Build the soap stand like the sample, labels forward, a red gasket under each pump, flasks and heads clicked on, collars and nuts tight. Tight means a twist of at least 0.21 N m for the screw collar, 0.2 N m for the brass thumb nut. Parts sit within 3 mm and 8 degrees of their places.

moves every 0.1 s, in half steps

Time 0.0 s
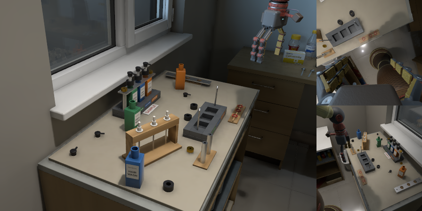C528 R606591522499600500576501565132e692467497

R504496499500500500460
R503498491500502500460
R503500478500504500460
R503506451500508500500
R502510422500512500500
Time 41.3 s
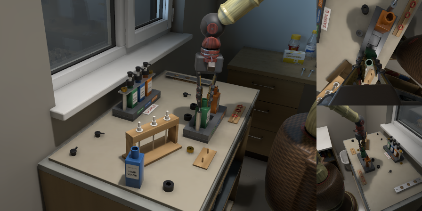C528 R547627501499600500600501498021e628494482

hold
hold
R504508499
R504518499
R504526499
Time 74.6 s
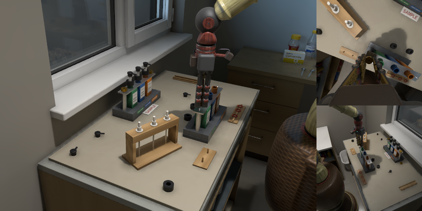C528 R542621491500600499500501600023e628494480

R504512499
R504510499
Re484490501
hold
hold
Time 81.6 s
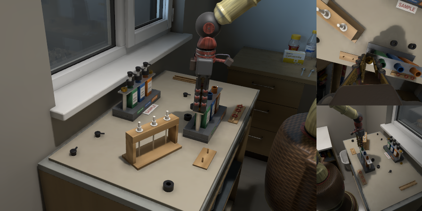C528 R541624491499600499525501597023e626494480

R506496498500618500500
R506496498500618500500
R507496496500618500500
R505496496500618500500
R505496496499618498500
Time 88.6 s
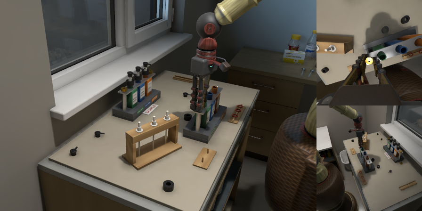C528 R542625491499600500577501564023e626494480

R504496494497618499500
R504496494498618501500
R504496494500618500500
R504496494500620500500
R502496493498620501500
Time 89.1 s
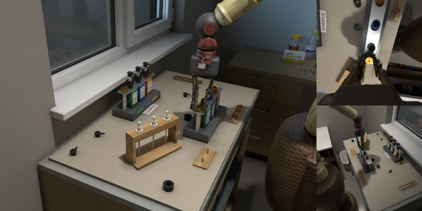C528 R542625491500600501594501465023e626494479

R502496493498618501500
R502496493498614501510
R501496496498596501506
R501496496499570503500
R501496496499538503500
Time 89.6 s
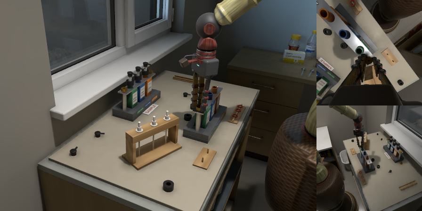C528 R542625490499600500539500408027e626494480

hold
hold
R503496501500500500500
hold
hold
hold
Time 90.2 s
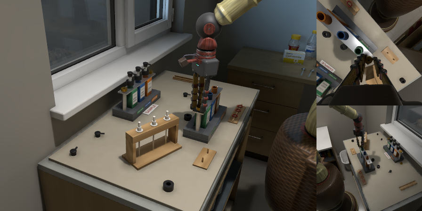C528 R542625490499600500536500407029e626494480

R504496499500476500500
R504496499500448500500
R504496499500418500500
R502498499498396501500
R503498501498384501500
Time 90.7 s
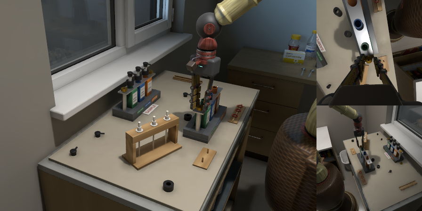C528 R542625490499600499584500446029e626494480

R503496501500382500500
R504496501500382500500
R504496499500382500500
R503496501500382500500
R503496501500380500500
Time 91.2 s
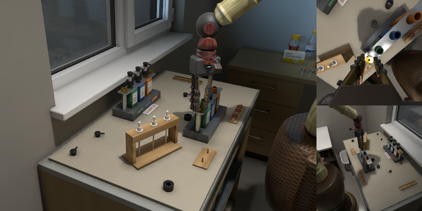C528 R542624490499600500589501546029e626494480

R503498501500380500500
R502498499500382500500
R502496499500382500500
R502496499500382500500
R503496501500382500500
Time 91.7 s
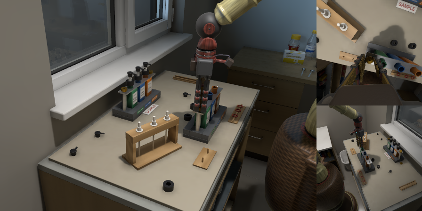C528 R542624490499600500504500600029e626494480

R503496501500382500500
R504496499500380500500
R504498499500380500500
R502498499500382500500
R502498499500382500500
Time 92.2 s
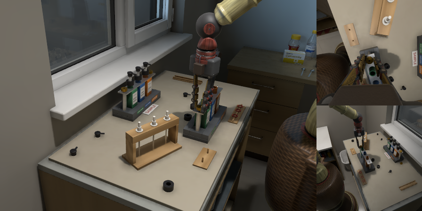C528 R541625490499600500416499554029e626494480

R502496499500382500500
R504496499500386500485
R504496499500404500500
R504496499500430500500
R502496499500462500500
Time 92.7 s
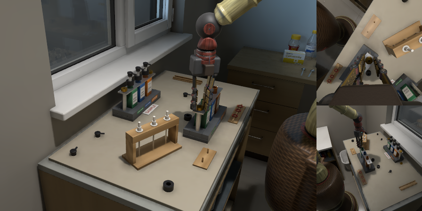C528 R542624490500600500403500475029e626494480

R502496499500486500500
hold
hold
hold
hold
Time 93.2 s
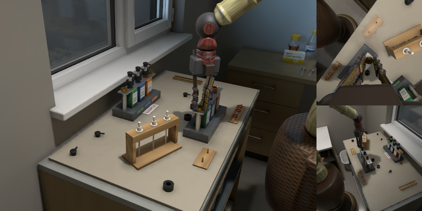C528 R542624490500600500404500472024e626494480

R502498499498524501500
R502498499500550500500
R502498499500582500500
R502498499501604502500
R504498501500616500500
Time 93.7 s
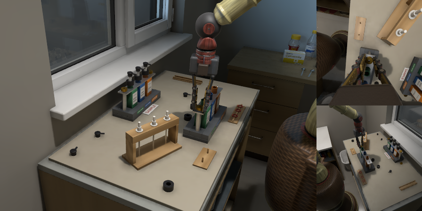C528 R541624490499600500406500534023e626494480

R504498501500618500500
R504498499500620500500
R506498498500620500500
R506498498500620500500
R506498498500618500500
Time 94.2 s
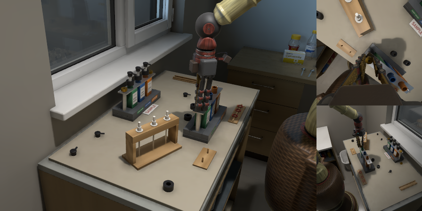C528 R541625491500600500483500599023e626494480

R506498498500618500500
R505498496500620500500
R505498496500620500500
R505498496500618500500
R504498494498618501500
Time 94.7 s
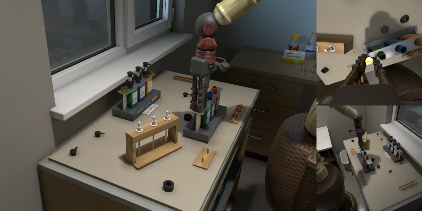C528 R542625491500600500570500572023e626494480

R504498494498620501500
R504498494500620500500
R504498494500620500500
R503498495501618502500
R503498495499618503500
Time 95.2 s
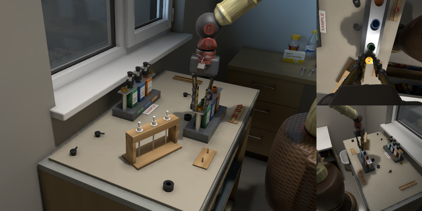C528 R542625491500600501594500465023e626494479

R503498495499618503500
R503498495498616501510
R501498496498596501506
R501496496501570502500
R501496496501538502500
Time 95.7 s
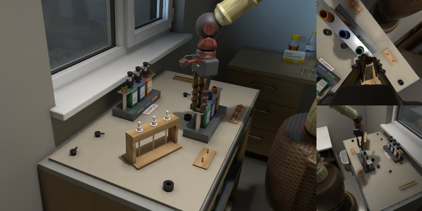C528 R542625490500600500538500407023e626494479

R501496496498514501500
R501496497498502501500
hold
R504498501
hold
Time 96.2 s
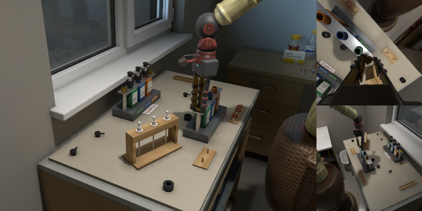C528 R542625490500600500535500406029e626494480

hold
hold
R502496499500476500500
R502496499500450500500
R503496501500418500500
R504496501500396500500
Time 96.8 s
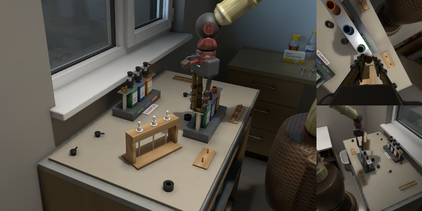C528 R542625490500600500563500422029e626494480

R504496499500384500500
R504498499498380501500
R503498501498380501500
R503498501500382500500
R503496501500382500500
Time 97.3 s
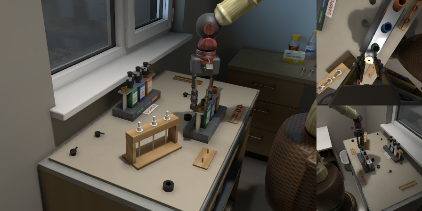C528 R542625490500600500599500515029e626494480

R502496499500380500500
R503496501500380500500
R503496501500380500500
R503496501500382500500
R502496499498382501500
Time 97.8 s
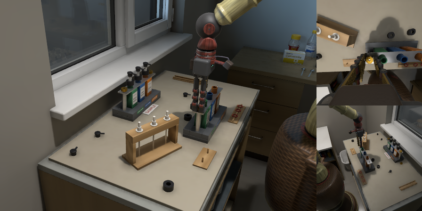C528 R542625490500600500535500594029e626494480

R502498499500380500500
R502498499500380500500
R504496499500382500500
R504496499500382500500
R502496499500380500500
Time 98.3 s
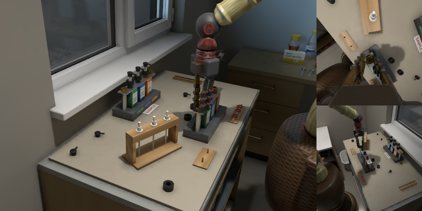C528 R542625490500600500436500577029e626494480

R502498499500380500500
R502496499498380501500
R504496499498386501485
R504496499500404500500
R503496501501430502500
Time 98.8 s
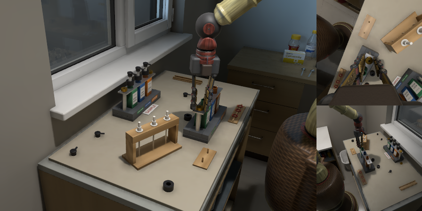C528 R542625490500600499400500495029e626494480

R502496499500462500500
R502496499500486500500
hold
hold
hold
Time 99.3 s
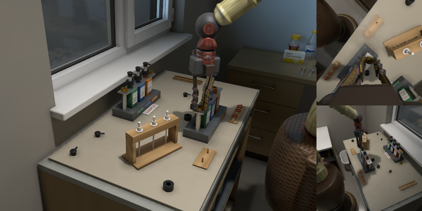C528 R542625490500600500404500471024e626494480

hold
R502496499500524500500
R502496499500552500500
R502498499501584502500
R504498499501606502500
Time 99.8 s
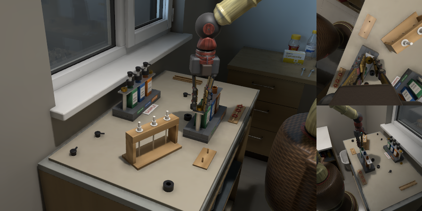C528 R541625490500600500400500503023e626494480

R504498499500618500500
R504498499498620501500
R504496499500620500500
R506496498500620500500
R506496498500620500500
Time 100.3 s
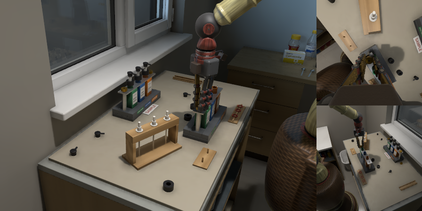C528 R541625491500600500452500588023e626494480

R506496498500620500500
R505496496500620500500
R505496496500620500500
R505496496500620500500
R505496496500620500500
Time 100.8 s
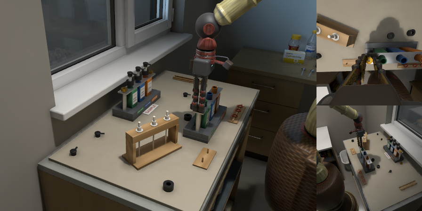C528 R542625491500600500553500585023e626494480

R504496494500620500500
R504496494500620500500
R503496495500620500500
R503496495499620503500
R503496495499620503500
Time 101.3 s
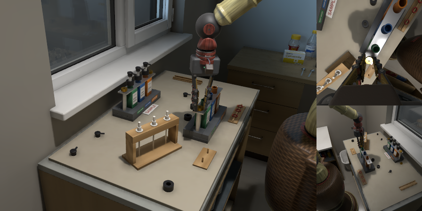C528 R542625491500600500600500496023e626494479

R503496495498622501500
R503496495498622501500
R503496495500616500510
R503496495500596500506
R503496495498572501500
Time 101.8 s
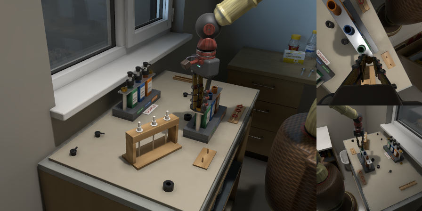C528 R542625490500600500551500414023e626495479

R503496497499540503500
Re484490501
R502498499500502500500
hold
R503498501
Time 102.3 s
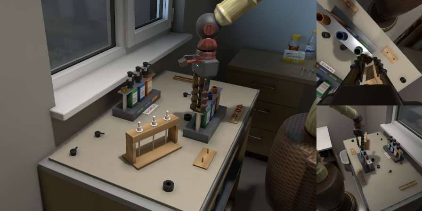C528 R542625490500600500534500406029e625494480

hold
hold
hold
hold
R502498499500476500500
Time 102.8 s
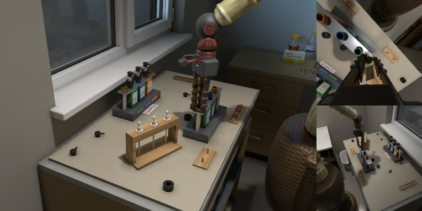C528 R542625490500600500535500406029e625494480

R502496499500450500500
R504496499500418500500
R504496501500396500500
R504498501498382501500
R503496501498380501500
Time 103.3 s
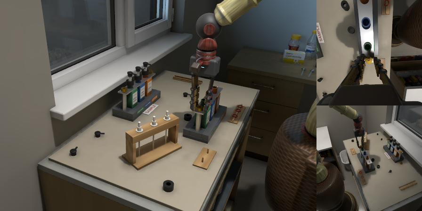C528 R542625490500600499593500463029e625494480

R503496501500380500500
R502496499500380500500
R502498499500380500500
R503498501500380500500
R503496501500380500500
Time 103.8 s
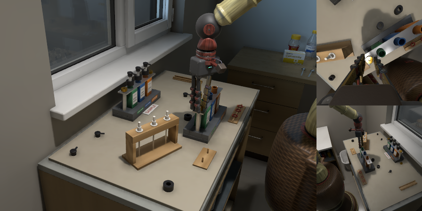C528 R542625490500600500577500563029e625494480

R504496499498380501500
R502496499498382501500
R503498501500382500500
R503496501500380500500
R502496499500380500500
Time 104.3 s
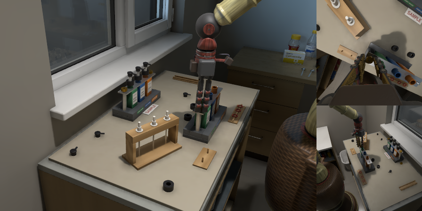C528 R542625490500600499483500598029e625494480

R502496499500380500500
R502498499500380500500
R504498499500380500500
R504496499500380500500
R504496499498380501500
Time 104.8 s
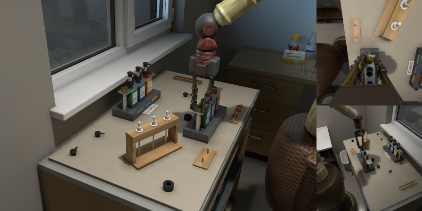C528 R542625490500600500406500533029e625494480

R502496499498384501485
R502496499500404500500
R502496499501430502500
R504498499501462502500
R504498501500486500500
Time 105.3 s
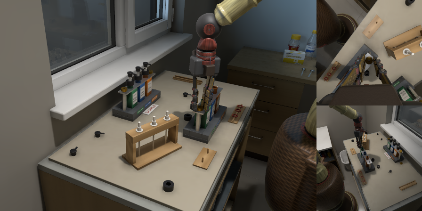C528 R542625490499600500405499470025e626494480

hold
hold
hold
hold
R502496499501524502500
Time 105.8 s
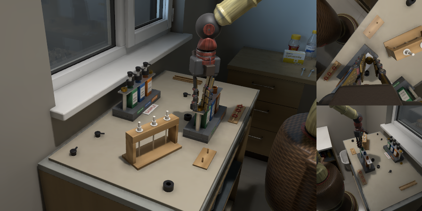C528 R542625490500600500404500471024e625494480

R502496499501550502500
R502496499500582500500
R502496499500604500500
R504496501500616500500
R504496501500620500500
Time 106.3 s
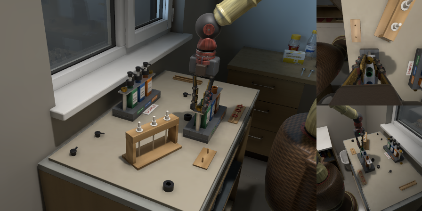C528 R541625490500600500414500551023e625494480

R504496501500620500500
R506496500500620500500
R506496500500620500500
R508496498500620500500
R508496498500618500500
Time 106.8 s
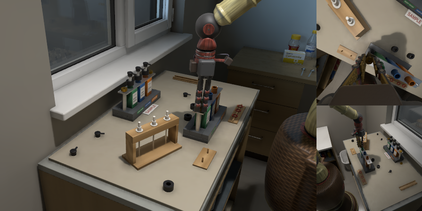C528 R541625491499600500502501600023e626494480

R508496498500618500500
R508496498500620500500
R507496496499620498500
R507496496499620498500
R507496496499618498500
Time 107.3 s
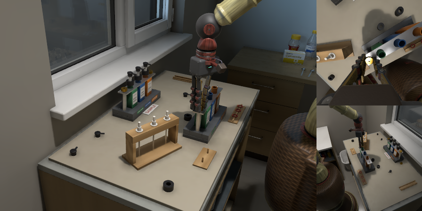C528 R541625491499600500588501547023e626494480

R506496494500618500500
R506496494500620500500
R506496494498620501500
R504496494498620501500
R504496492498618501500
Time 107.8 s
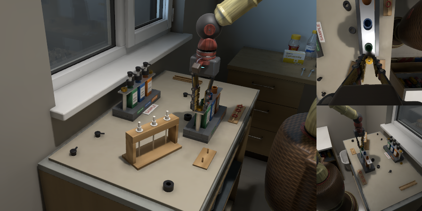C528 R542625491500600501585501447023e626494480

R504496492498614501500
R502496493498596501500
R502496493498572501510
R503496495498540501506
hold
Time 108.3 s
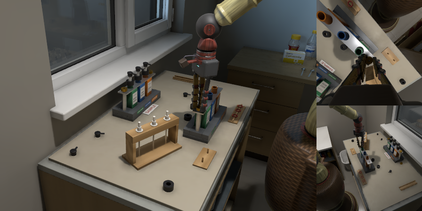C528 R542625490500600500537500407025e626494479

hold
R501496497498496501500
R503496501500476500500
R503496501500450500500
R504496499500418500500
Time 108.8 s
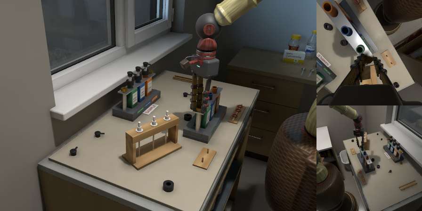C528 R542625490500600500557500418029e626494480

R504498501498394501500
R504498501498382501500
R504498501500378500500
R502496499500378500500
R502496499500382500485
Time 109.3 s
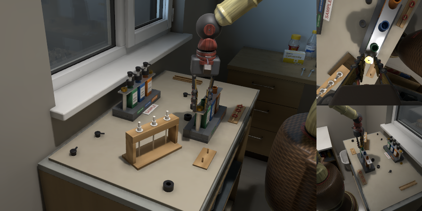C528 R542625490500600500600500508029e626494480

R503496501500404500500
R504496501500428500500
R504496501500460500500
hold
hold
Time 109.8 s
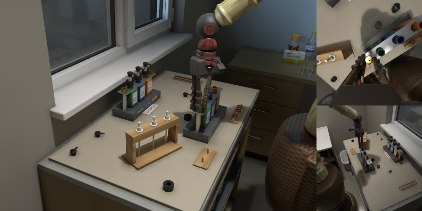C528 R542625490500600500587500550024e626494480

hold
hold
hold
R502498499500516500500
R502498499500532500500
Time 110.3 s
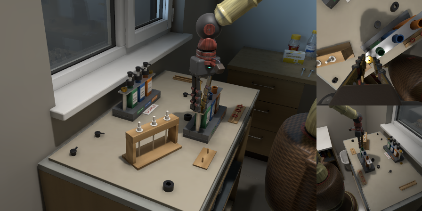C528 R542625490500600500590500544023e626494480

R504498499500552500500
R504498499500566500500
R504498499500562500500
R504498499500546500500
R504498501500528500500
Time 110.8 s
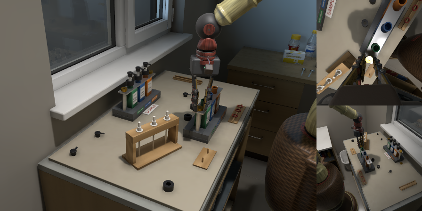C528 R542625490500600500600500503023e626494480

hold
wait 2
R504498501500504500510
R504498501500502500506
hold
hold
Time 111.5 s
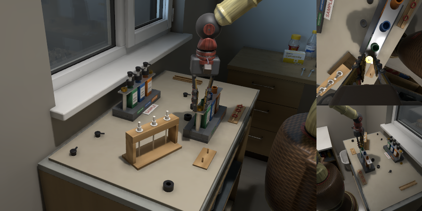C528 R542625490500600499600500500025e626494480

hold
hold
hold
Re490492501
hold
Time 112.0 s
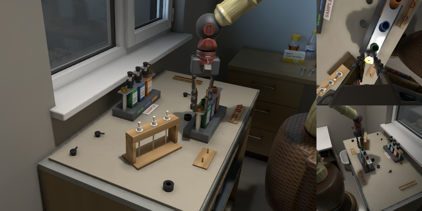C528 R542625490500600500600500499029e626494480

hold
hold
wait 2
R502482499
R503464501500502500507
R500442513499504503500
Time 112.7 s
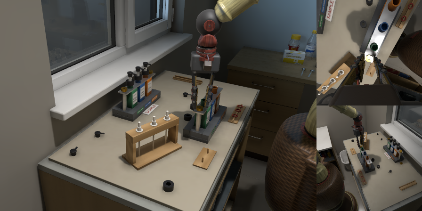C528 R542621490500600500600500498029e627493479

R495436531499508503500
R483454564497516505500
R473482593494524506500
R468504616492530507500
R465510625492534509500
